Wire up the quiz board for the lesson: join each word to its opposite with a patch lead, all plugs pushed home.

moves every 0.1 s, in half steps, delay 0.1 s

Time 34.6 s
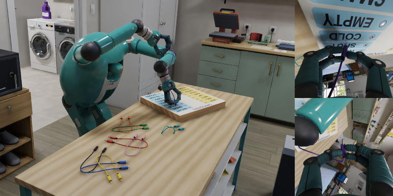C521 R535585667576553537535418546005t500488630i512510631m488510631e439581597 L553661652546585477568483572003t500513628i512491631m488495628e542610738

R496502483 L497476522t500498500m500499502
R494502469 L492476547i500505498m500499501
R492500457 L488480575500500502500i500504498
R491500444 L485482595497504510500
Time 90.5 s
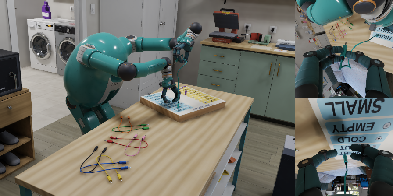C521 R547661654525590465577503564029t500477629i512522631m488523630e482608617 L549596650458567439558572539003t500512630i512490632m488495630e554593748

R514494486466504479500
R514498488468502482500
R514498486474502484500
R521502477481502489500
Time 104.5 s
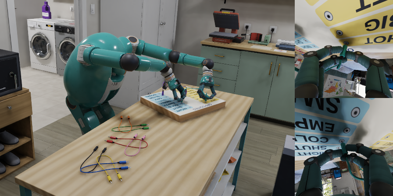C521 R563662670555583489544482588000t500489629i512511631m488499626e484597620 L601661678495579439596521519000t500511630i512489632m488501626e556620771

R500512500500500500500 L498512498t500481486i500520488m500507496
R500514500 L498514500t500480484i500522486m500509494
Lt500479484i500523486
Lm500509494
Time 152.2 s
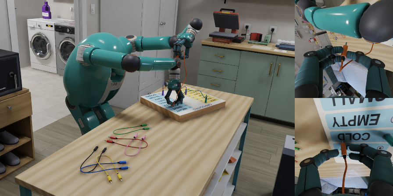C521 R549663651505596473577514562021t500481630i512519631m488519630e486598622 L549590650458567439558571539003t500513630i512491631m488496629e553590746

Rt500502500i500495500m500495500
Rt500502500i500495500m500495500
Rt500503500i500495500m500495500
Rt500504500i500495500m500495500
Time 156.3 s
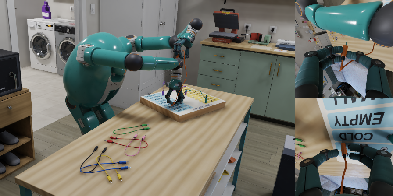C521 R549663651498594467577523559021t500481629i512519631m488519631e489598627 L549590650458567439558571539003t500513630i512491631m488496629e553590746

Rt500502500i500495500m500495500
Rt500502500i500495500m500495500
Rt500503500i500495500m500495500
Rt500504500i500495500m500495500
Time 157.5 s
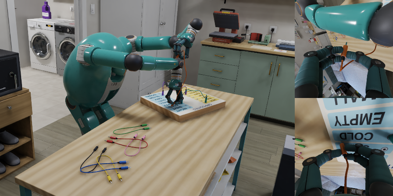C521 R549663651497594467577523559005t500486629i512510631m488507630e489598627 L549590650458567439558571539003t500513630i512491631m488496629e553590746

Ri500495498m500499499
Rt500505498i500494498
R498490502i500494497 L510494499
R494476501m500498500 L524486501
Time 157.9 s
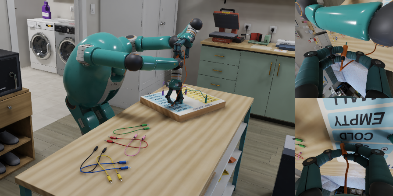C521 R548663651497594467577523559004t500487629i512510631m488506630e489598627 L549590650458567439558571539003t500513630i512491631m488496629e553590746

R481458504 L547486512498500498500
R467446506 L567492529499500494500
R454434510 L578504551499500490500
R442426513e473442474 L582516567500502486500e511496540
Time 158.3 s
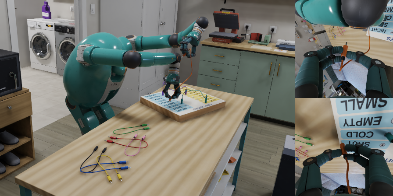C521 R543653651498594467577523559004t500487630i512510631m488506630e487594624 L560588654460568439560570538003t500513630i512491631m488496629e552587745

R436420514i500493496e467422477 L580530579500502482500e517504553
R436414514t500505497i500492495e462410485 L574536584501504480500e513514566
R444404513504498499500t500506497m500498499e457416486 L567544590501504478500
R462400511507492495500i500491495e457424490 L561548589501504476500
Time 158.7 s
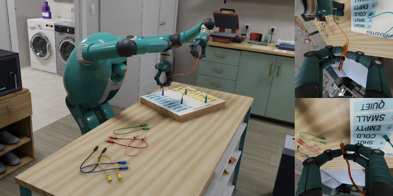C521 R530635654499594467577522560004t500487630i512510631m488506630e480578619 L577595671468573439570561537003t500513630i512491631m488496629e555588756

R501404504507488493500t500507497e467436502 L555554590501504476500
R542412500510484489500t500506497e484454512 L547554591501504476500
R577438496512480487500t500505497m500499500e502482514 L540566594501504476500
R596466492510478483500i500492495 L530572591501506476500
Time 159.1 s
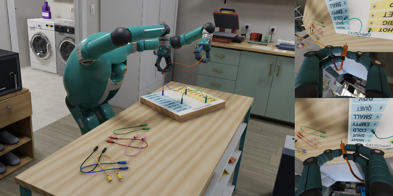C521 R531617655507596472573514567003t500487630i512510632m488505630e473565619 L588605689479578440580549535003t500513630i512491631m488496629e557594774

R604494492511478481500i500491495 L510580578503506478500
R604516492509476479500t500506497 L488594563503504478500
R598542495509476479500i500490494m500498499 L469600534503504480500
R585560497507476479500t500507496 L460600509502504482500
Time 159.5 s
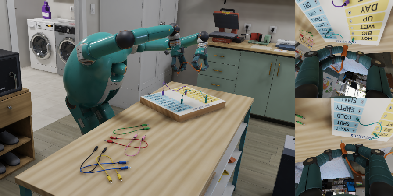C521 R556615654525595484560498580003t500487630i512510632m488505630e478569622 L590626707493581442589531533003t500513630i512491631m488496629e554602795

R571580497505476476500 L465598493502504484500e485528536
R557594497505478476500i500491496m500496497 L471592490502504488500e489524525
R538598501505480480500 L483574492501502490500
R526594501504482482500 L491560495501502494500
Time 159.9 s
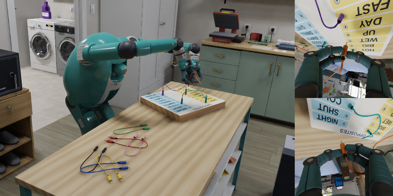C521 R570632654541591494544486589003t500488630i512510632m488504630e481581620 L583646706500583444593521531003t500513630i512491631m488496629e550609804

R514588500504486484500i500492496m500499499 L496544497501502496500
R508576499502490488500t500505497 L498528500m500501499
R504560501501494492500 L500512500
R502546502501496494500 L500504500
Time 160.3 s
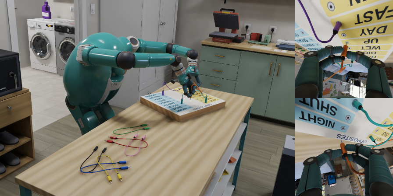C521 R574650654551586500534480592001t500488630i512510632m488503628e480593615 L582655705502583444594518530003t500513630i512491631m488496629e549613805

R500532500501496496500
R498520500
R500508500
hold
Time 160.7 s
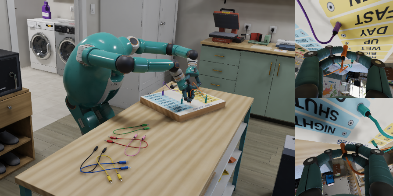C521 R574656654553585501531479593001t500488630i512510632m488503628e479598614 L582655705502583444594518530003t500513630i512491631m488496629e549613805

hold
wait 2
R498510498502500502500 L500510500498500498500
R498520500503500506500 L500520502496498497500
R499522504503500506500e505502507 L496522501496498497500
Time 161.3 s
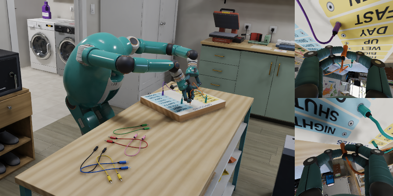C521 R574657654552585502532479592001t500488630i512510632m488503628e479598614 L582655705503582443594518530003t500513630i512491631m488496629e549614806

R503514508503498504500 L492514499496500499500
R506506515 L484508496t500495497i500506497
R506504517 L483502494
R504500513 L488500496
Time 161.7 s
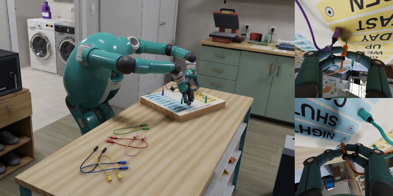C521 R574660655549587504532478592001t500488630i512510632m488503628e481599616 L581659705503581442594518530003t500513630i512491631m488496629e548615807

R501498504 L496500499
hold
hold
hold
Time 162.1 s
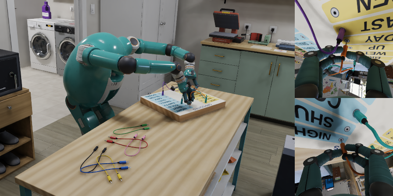C521 R574660658549587504532478592001t500488630i512510632m488503628e482599617 L579659704503581442594518530003t500513629i512491631m488496629e548615807

R500502500 L500502500502500500500
R498504500 L500504500
R498506502 L500506500502500502500
R500506500 L500506500
L500506500
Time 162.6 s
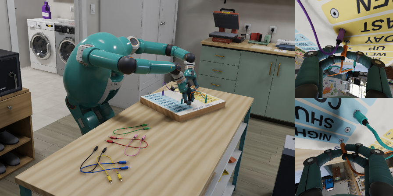C521 R574661658549587504532478592001t500488630i512510632m488503628e482600617 L579660704503582443594518530003t500513629i512491631m488496629e548615807

R500502500 L500506500
hold
hold
hold
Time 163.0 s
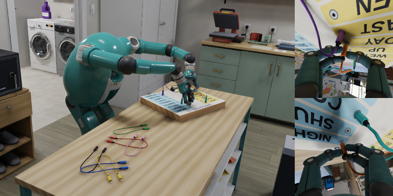C521 R574662658549587504532478592001t500488630i512510632m488502628e482600617 L579661704503582443593518530003t500513629i512491631m488496629e548616807

hold
hold
Rt500509495i500489494m500498499 Lt500491495i500509495m500504498
Rt500514491i500485491m500494496 Lt500486492i500513493m500508496
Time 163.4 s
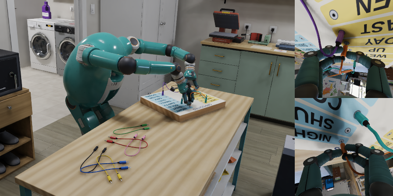C521 R574662658549587504532478592001t500488630i512510632m488502628e482600617 L579661704503582443593518530003t500513629i512490632m488496629e548616807

R500504500t500516489i500483490m500492495 L500506498t500485490i500515491m500509495
R502508500i500482489m500494496 L500510498t500485490i500517491
R502510500i500482489m500495497 L498512498t500484489i500519489m500506496
R500510500t500516488i500481488m500494497 L498514498t500482488i500520488m500507496
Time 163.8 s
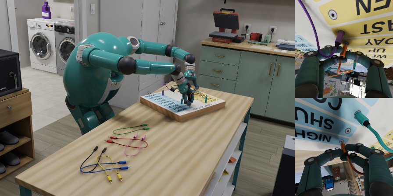C521 R574662658549587504532478592000t500489630i512511633m488499626e482600617 L579661704503582443594518530000t500511629i512489632m488501627e548616806

R500512500t500518487i500479487m500493496 L498514500t500480485i500522486m500508494
R500514500500500502500t500520485i500477485m500492494 Li500523485m500509494
Ri500476484m500491494 Lt500480485
Rt500520484
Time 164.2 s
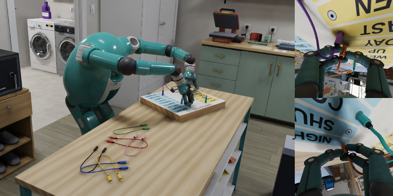C521 R575664658549587504532478592000t500490629i512512633m488498626e482601617 L579662704503582442594518530000t500511629i512489633m488502626e548617806

hold
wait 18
Rt500521484i500477485m500492494 Li500522486
Rt500518487i500478486m500495496 Lt500482487i500521487m500505495
Rt500507494i500489492m500506500 Lt500492494i500510493m500495500
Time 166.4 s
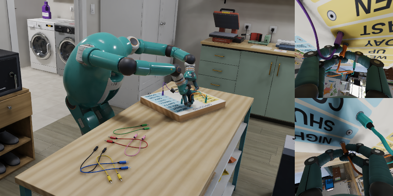C521 R575664657549587504532478592000t500490629i512512633m488496626e482601617 L579662704503582443594518530000t500511629i512489633m488503627e548617806

Rt500495500i500501496m500517503 Lt500504500i500498497m500484503
Rt500491501i500504497m500520504 Lt500507501i500495498m500483504
R500504502t500491502i500505498 Lt500509502i500494499m500481505
Rt500494501m500511503 Lt500507501m500487503
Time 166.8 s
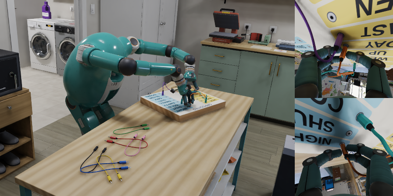C521 R574665658548588504532478592010t500485629i512514630m488511629e482602617 L579663704502582443593518530010t500515629i512486630m488489629e548617806

Rt500498500i500502500m500504501 Lt500502500i500498500m500495501
Rm500501500 Lm500500499
Lm500502500
Rt500501500m500499500 Lt500499500m500502500
R500498500499500506500 L500500500504500499500m500501500
R500494498496500514500 L500496500512502500500
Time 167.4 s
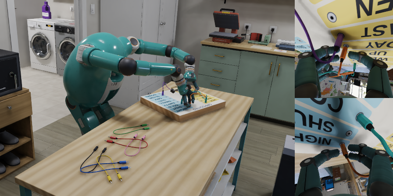C521 R575664658548587504532478592018t500482630i512517630m488517631e482602617 L579663704503582443593518530018t500518629i512483630m488483631e548617806

R500488500495498522500 L500494500522502501500
R500484500494496527500 L502492500528502500500
R498484500494496529500 L502490500534502500500
R498486502496498528500 L504488501540502501500
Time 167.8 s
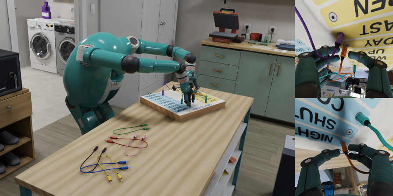C521 R574663657537593502533485593017t500483630i512517630m488517631e487599623 L579662704502588452594515531018t500518630i512483630m488483631e551615800

R498490500497498524500 L502488500540502501500
R500490500498498518500 L502488500536502501500
R500494500496498512500 L502490502532502500500
L500492502528502500500
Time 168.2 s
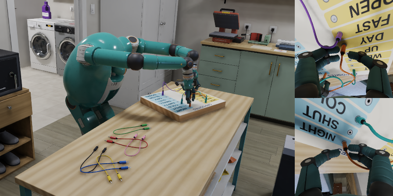C521 R573660657518598500533494594017t500483630i512517630m488517631e492598633 L580660705501598482594506533018t500518630i512483630m488483631e555611786

L500494500522502501500
L500496498516502500500
hold
L500500500504500501500
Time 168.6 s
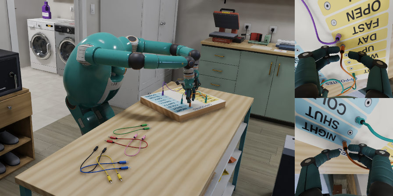C521 R573660657516599498532496595017t500483630i512517630m488517631e493598635 L580658706500600499595500532018t500518630i512483630m488483631e557609777

hold
hold
L500500500
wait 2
R498502500t500505500i500495500m500495500 Lt500495500i500505500m500505500
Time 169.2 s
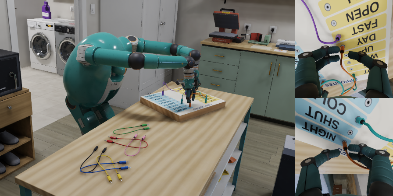C521 R573660657516599498532496595017t500483630i512517630m488517631e493598635 L580658706500600500595500532018t500518630i512483630m488483631e557608776

L500502500
R500502500m500495500 Li500505500m500505500
R500504500t500503500i500495500m500495500 L500502500t500497500i500505500m500505500
R500504500t500503500i500495500m500495500 L500504500t500497500i500505500m500505500
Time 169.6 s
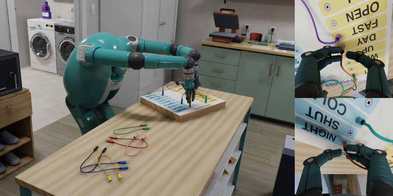C521 R573660657516599498532496595008t500487630i512512630m488512631e493598634 L580659706500600500595500532008t500513630i512488631m488488631e557608776

R500504500t500503500i500495500m500495500 L500506500t500497500i500505500m500505500
R500506500t500504500i500495500m500495500 L500508500t500496500i500505500m500505500
R500510500t500504500i500495500m500495500 L500510500t500496500i500505500m500504500
R500512500t500504500i500496501m500495500 L500512498t500496500i500503500m500503500
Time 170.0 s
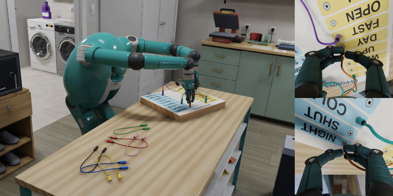C521 R573661657516599498532496595000t500491630i512506630m488506631e493598634 L580660706500600500595500532000t500510630i512494630m488494631e557609776

R502514498t500499500i500496501m500495500 L500520498t500499499i500501500m500501500
Ri500495501m500496500 L500528500t500498498i500501499m500502499
Rt500502499i500499500m500499499 L500534500t500498498
R500510500t500505498i500500499m500499499 L502536500
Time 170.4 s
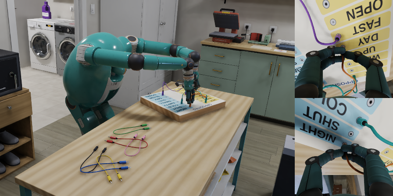C521 R573662657516599498532496595000t500491630i512501630m488501630e493599635 L580661705500600500595500532000t500509629i512496628m488495629e557610776

Ri500500499m500499499 L502538500
R502510498 L504532499
R504512499 L502532498
R506512499 L500534502
